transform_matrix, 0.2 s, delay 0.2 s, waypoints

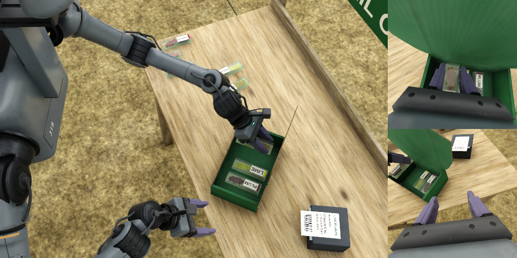R 465 -216 161, 72 18 -67, 24 -97 0, 70. L 658 37 114, 61 -27 -74, -41 -91 0, 35. Base. Camera 454 -551 1289, -2 48 -88, 100 0 -2
right matrix: 0.649 0.236 0.724 0.465 0.158 -0.972 0.175 -0.216 0.744 0.001 -0.668 0.161; gripper: 0.070
left matrix: 0.679 -0.407 0.611 0.658 -0.305 -0.914 -0.268 0.037 0.668 -0.005 -0.744 0.114; gripper: 0.035
base: 0.000 0.000 0.000

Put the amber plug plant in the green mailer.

right matrix: 0.648 0.240 0.723 0.465 0.168 -0.971 0.172 -0.216 0.743 0.010 -0.669 0.161
left matrix: 0.678 -0.407 0.612 0.658 -0.305 -0.913 -0.270 0.037 0.669 -0.003 -0.744 0.084; gripper: 0.033
